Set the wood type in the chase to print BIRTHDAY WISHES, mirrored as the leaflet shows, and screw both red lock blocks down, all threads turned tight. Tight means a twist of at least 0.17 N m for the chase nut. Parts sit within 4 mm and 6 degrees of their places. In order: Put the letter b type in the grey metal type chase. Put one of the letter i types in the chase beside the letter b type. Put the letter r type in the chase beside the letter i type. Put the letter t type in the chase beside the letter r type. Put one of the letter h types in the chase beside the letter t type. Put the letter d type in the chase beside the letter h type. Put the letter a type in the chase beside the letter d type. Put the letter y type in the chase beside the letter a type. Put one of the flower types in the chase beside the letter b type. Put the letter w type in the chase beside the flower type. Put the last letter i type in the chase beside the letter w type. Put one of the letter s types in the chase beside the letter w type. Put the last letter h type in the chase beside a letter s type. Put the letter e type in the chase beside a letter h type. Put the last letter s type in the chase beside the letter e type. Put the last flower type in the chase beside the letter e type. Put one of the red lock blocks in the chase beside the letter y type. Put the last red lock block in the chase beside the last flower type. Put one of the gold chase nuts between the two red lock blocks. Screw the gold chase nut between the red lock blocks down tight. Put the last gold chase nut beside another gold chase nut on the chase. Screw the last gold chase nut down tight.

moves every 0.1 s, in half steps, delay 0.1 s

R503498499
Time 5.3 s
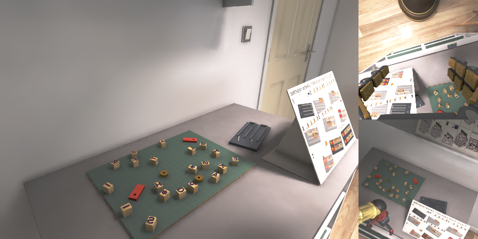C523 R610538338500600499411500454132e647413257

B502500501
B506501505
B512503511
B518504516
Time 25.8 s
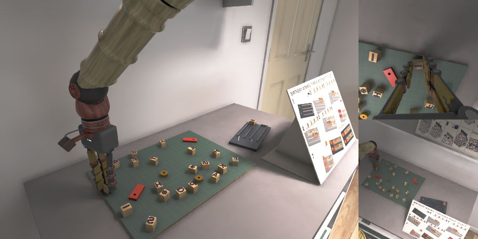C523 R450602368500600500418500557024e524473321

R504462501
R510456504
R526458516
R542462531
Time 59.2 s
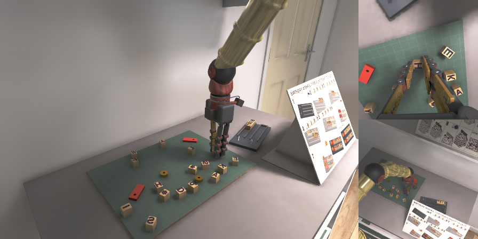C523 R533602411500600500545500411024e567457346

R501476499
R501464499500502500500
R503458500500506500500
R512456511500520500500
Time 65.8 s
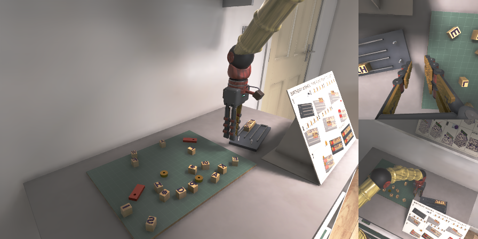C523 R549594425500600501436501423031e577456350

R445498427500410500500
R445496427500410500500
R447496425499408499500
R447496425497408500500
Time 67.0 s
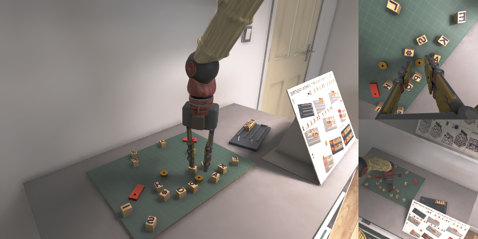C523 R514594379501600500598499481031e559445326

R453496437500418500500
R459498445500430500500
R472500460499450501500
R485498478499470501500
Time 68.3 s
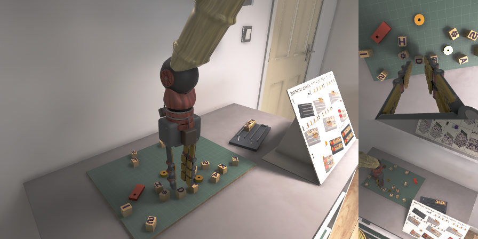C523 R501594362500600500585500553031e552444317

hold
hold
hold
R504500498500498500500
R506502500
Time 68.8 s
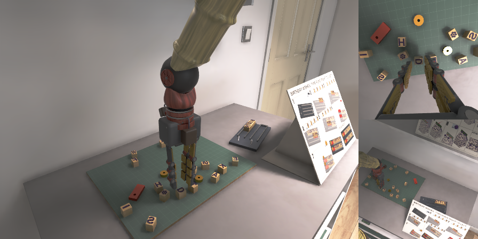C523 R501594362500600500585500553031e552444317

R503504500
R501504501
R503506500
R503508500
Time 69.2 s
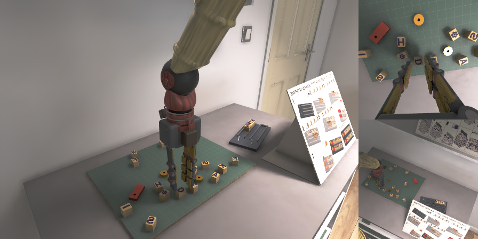C523 R501595362500600500584500554031e551445318

R503516500
R503526500
R503524500
R503516500
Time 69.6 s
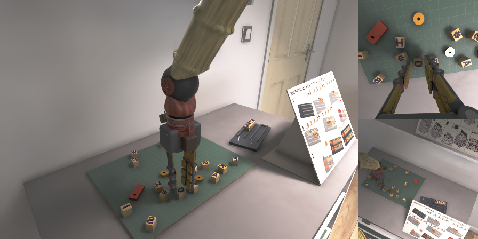C523 R501599362500600500584500554031e550448319

hold
hold
hold
R501498499500500500490
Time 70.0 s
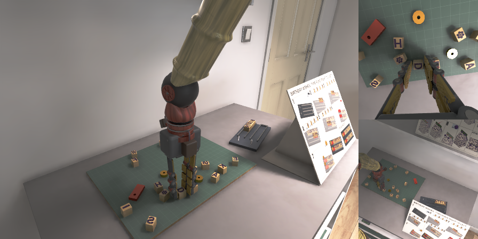C523 R501602362500600500584500554031e549449320

hold
hold
hold
R503496500
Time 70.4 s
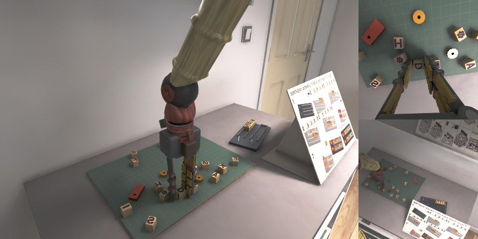C523 R501602362500600500584500554031e549449320

hold
hold
hold
R503488500500500500496
R503476500
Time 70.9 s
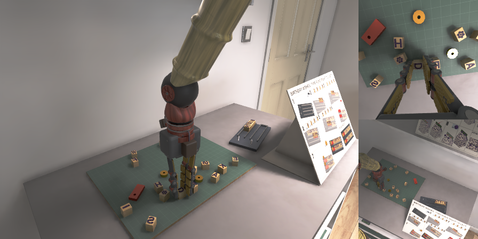C523 R501602362500600500584500554024e549449320

R503464503
R507456507
R521458522500508500500
R534464540500516500500
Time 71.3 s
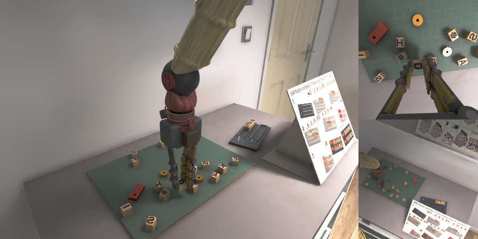C523 R502595363500600500584500553024e552445318

R553476563497524500500
R568488585500530500500
R577496596500536500500
R580498599501538499500
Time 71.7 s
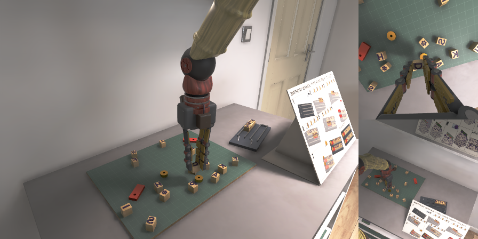C523 R512591376500600500592500539024e559443324

R581496601501538499500
R581498601501536499500
R580496599501536499500
R580498599501538499500
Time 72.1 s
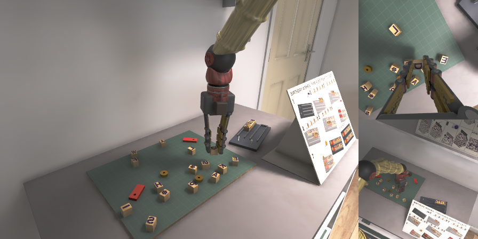C523 R531591400500600499600501509024e567447335

R580496599504538498500
R580496599504538498500
R578496598501538499500
R578498598501538499500
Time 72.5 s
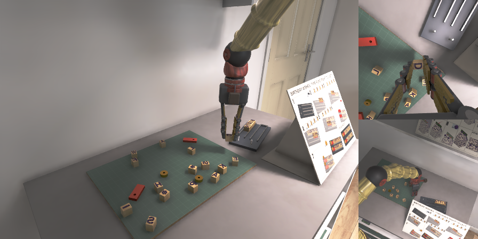C523 R546591420500600499599500484024e576452346

R577498599503536500500
R577498596503536500500
R569502587501534499500
R560506573503528497500
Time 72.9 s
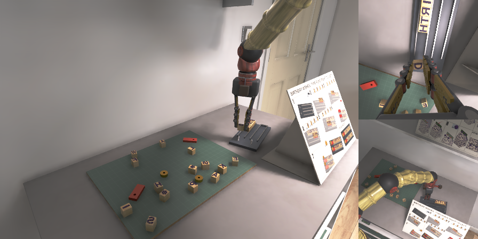C523 R565591444499600499589500454024e585462358

R541508550504520498500
R524504530503512500500
R509500511
R503496500501502499500
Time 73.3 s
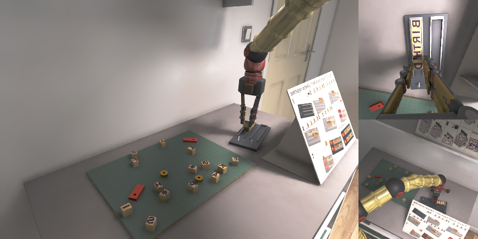C523 R573594454500600499582500443024e589470365

hold
hold
hold
Re497504509
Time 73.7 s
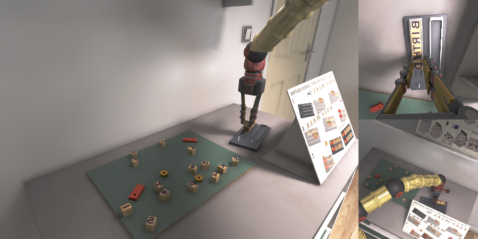C523 R573594454500600500582499442024e589471365

hold
R500496497
R500502497
R500510497
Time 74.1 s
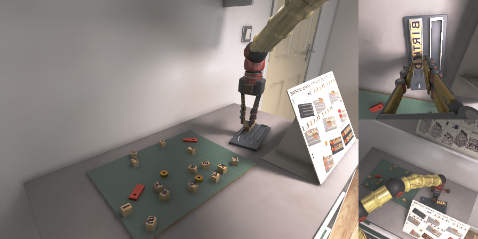C523 R573594455500600500582499442024e589470365

R500516497
R500516497501500501500
R500510497
R500504497
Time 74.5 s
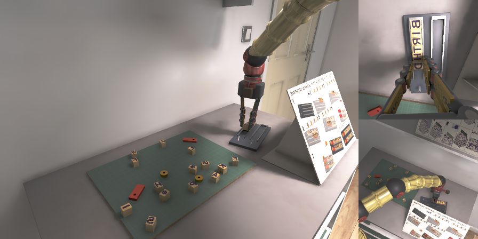C523 R573597455500600500582500442024e589472366

R499502499
R497506497
R500508497
R501506499
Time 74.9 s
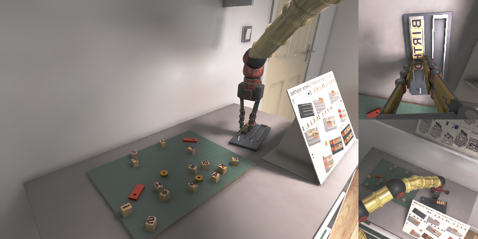C523 R572599455500600500582500442024e589474367

R501504501
R501500501
R501496501
hold
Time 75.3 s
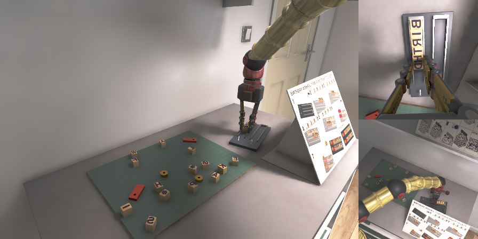C523 R573601455500600500582500442024e589475368

hold
R501496499500500500510
hold
hold
hold
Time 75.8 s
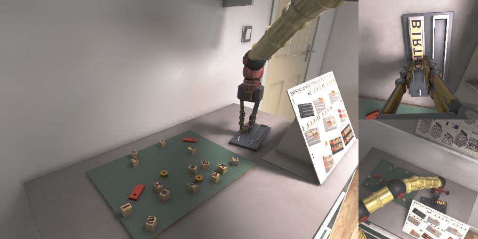C523 R573601455500600499582499442024e589476368

hold
hold
hold
hold
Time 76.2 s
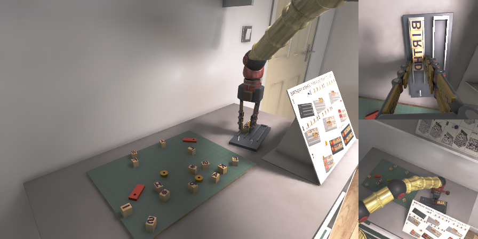C523 R573601455500600499582500442034e589476368

hold
R500496497
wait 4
R498494496
R498494493
hold
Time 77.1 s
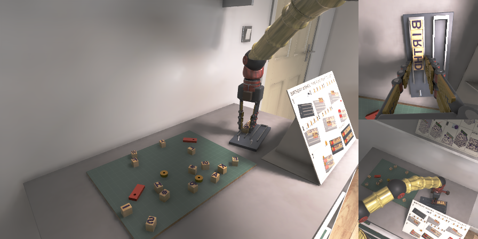C523 R572601455500600499582500442034e589475368

hold
hold
R501488499
R500480497
R498470496
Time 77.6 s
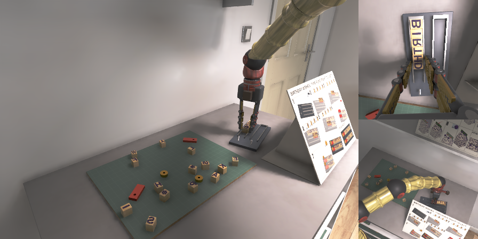C523 R573600455500600499582500442034e589475367

R495468487500506500500
R485470469500516500500
R471478449500528500500
R455486422503544500500
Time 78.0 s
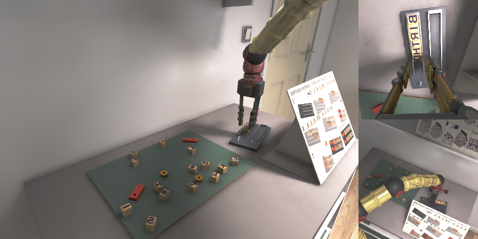C523 R571595452500600499578500438034e589469365

R443494403500556500500
R440496392500562500500
R438496390499564501500
R435496388499566501500
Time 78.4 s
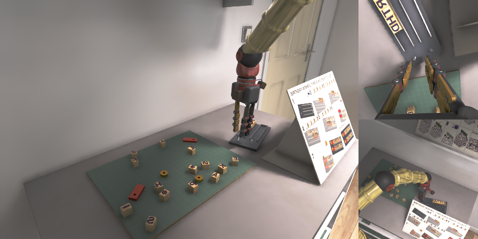C523 R558594430500600501543501410034e583458354

R435496388499566501500
R435496388499566501500
R437496389497566500500
R437498389497566500500
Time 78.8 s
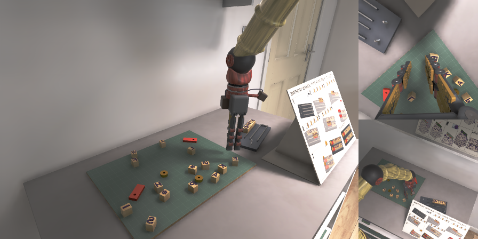C523 R544594406500600501495501400034e576448342

R437498392499564501500
R443498400499558501500
R450498413499550501500
R465500438497536503500
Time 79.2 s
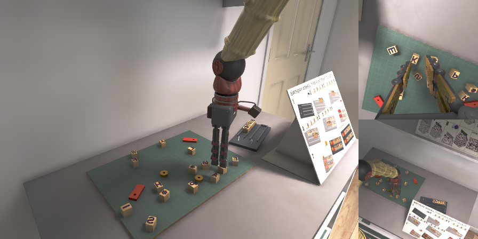C523 R533594387501600501456501410034e568443330

R479500464497522503500
R491498486
hold
hold
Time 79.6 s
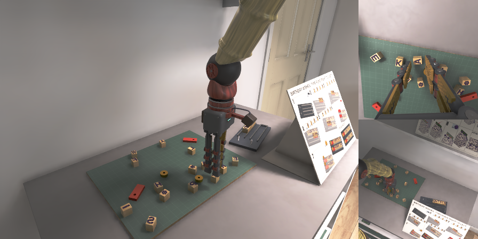C523 R527594377500600500440500420034e566441326

R501498499500500500500
hold
hold
hold
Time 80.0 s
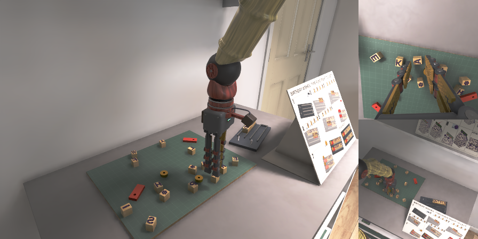C523 R527594377500600500440500420034e565442326

hold
R503496500
Re492502514
R503498500
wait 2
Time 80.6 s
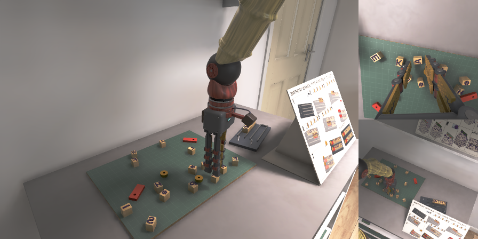C523 R527594378500600500440500420034e565441326

hold
R500506500
R500516500500498500500
R500526500
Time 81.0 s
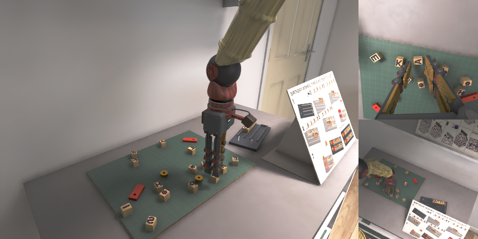C523 R527596378500600500440500420034e565442327

R501528499
R503524497
R501512499
R501504499
